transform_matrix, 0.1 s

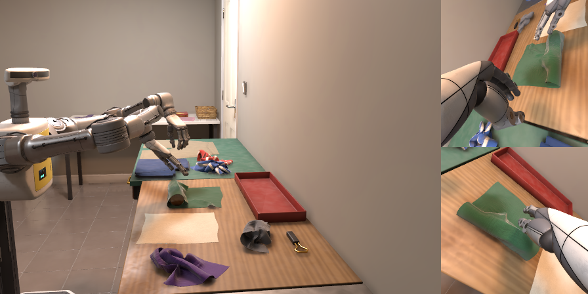R 577 -12 116, -18 0 -98, 98 2 -18, 40, tips 30 104 102, 29 154 105, 5 166 110, -19 156 105. L 655 263 174, 0 0 -100, -65 76 0, 31, tips 15 -27 134, 25 -74 135, 7 -74 135, -11 -74 131. Base. Camera 651 -1625 571, 11 97 -21, 99 -11 1
right matrix: -0.024 0.984 -0.176 0.577 1.000 0.024 0.000 -0.012 0.005 -0.176 -0.984 0.116; gripper: 0.040; thumb: 0.030 0.104 0.102; index: 0.029 0.154 0.105; middle: 0.005 0.166 0.110; ring: -0.019 0.156 0.105
left matrix: -0.759 -0.651 0.003 0.655 -0.651 0.759 0.002 0.263 -0.004 -0.001 -1.000 0.174; gripper: 0.031; thumb: 0.015 -0.027 0.134; index: 0.025 -0.074 0.135; middle: 0.007 -0.074 0.135; ring: -0.011 -0.074 0.131
base: 0.000 0.000 0.000

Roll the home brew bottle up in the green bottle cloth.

right matrix: -0.025 1.000 -0.020 0.584 1.000 0.025 0.002 -0.022 0.003 -0.020 -1.000 0.108; thumb: 0.030 0.104 0.101; index: 0.029 0.155 0.105
left matrix: -0.759 -0.651 0.004 0.655 -0.651 0.759 0.003 0.263 -0.005 -0.001 -1.000 0.174; index: 0.025 -0.074 0.136
